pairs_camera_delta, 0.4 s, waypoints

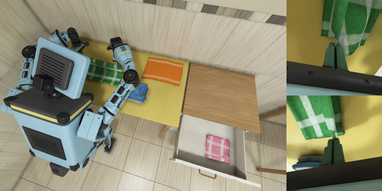R -200 -254 1075, -4 59 81, 28 -77 57, 2. L -534 -335 1116, -5 59 80, -28 76 -58, 3. Base. Camera 1787, -1 -43 -90

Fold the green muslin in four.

R: position x=-5 y=+5 z=-24 rotation rx=+0.2 ry=+0.1 rz=+0.0 grip=-1 | L: position x=-10 y=+0 z=-22 rotation rx=+0.1 ry=+0.2 rz=-0.1 grip=-3 | base forward=+0 left=+0 turn_left=+0.0
